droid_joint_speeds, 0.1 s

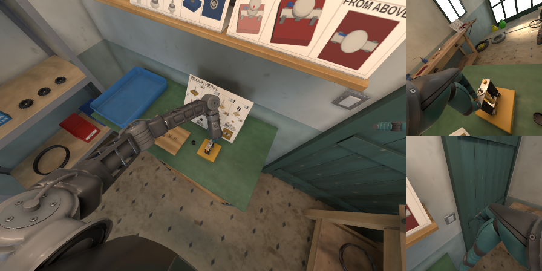R joints 113 61 -84 121 -115 98 -55, 539 -258 612, 49 29 -82, 50 -87 0, 96, tips 15 -12 123, 21 106 124, 4 106 125, -13 107 122. L joints 47 24 -52 62 85 -95 -105, 520 150 140, 0 -1 -100, 67 75 0, 0, tips 17 -36 123, 16 -57 125, 7 -44 66, -10 -41 58. Torso joints 522. Base. Head 31 64. Camera 214 31 846, 38 22 -90, 51 -86 0

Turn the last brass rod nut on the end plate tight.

[0.00, 0.00, 0.00, -0.02, -0.01, -0.01, -0.01, 0.00, 0.000, 0.000, 0.000, 0.000, 0.000, 0.000, 0.000, 0.000, 0.000, 0.000, 0.000, 0.000, 0.04, -0.06, -0.01, -0.11, 0.01, -0.06, -0.10, 1.00, 0.000, 0.000, 0.000, 0.000, 0.000, 0.000, 0.000, -0.001, -0.014, 0.000, -0.008, -0.012, 0.001, 0.000, 0.000, 0.00, 0.00, 0.00]
